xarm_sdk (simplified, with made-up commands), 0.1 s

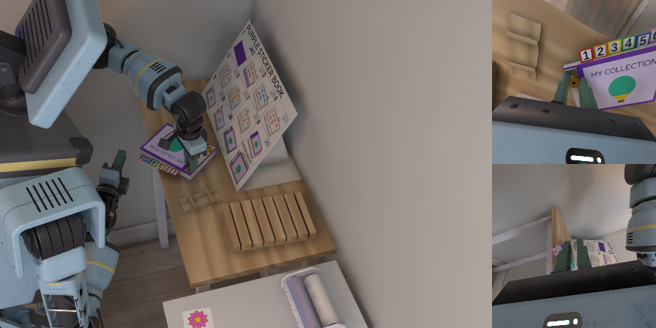R 341 108 889, 67 74 3, 5 -8 100, 12. L 503 8 865, 1 0 -100, 7 100 0, 20. Base. Camera -68 -1040 2154, 40 55 -73, 83 -55 4
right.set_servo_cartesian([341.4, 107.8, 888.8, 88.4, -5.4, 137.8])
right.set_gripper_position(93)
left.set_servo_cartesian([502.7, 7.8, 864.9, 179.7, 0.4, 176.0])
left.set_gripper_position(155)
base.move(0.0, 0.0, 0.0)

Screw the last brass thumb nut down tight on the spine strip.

right.set_servo_cartesian([341.5, 107.8, 888.6, 88.3, -5.4, 137.8])
left.set_servo_cartesian([502.7, 7.7, 865.9, 179.4, 0.0, 149.5])
left.set_gripper_position(87)
